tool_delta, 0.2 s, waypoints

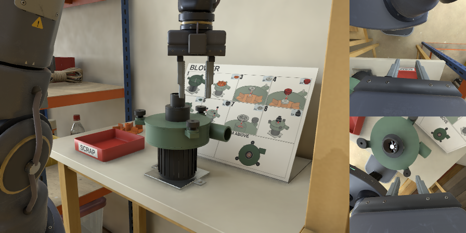R 42 81 573, 0 100 0, 100 0 0, 42. L -341 124 693, 0 100 0, -72 0 69, 42. Base. Camera 304, 0 23 97, 100 0 0

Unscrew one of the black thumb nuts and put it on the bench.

R497498525500500501500 L500500500 B500500500
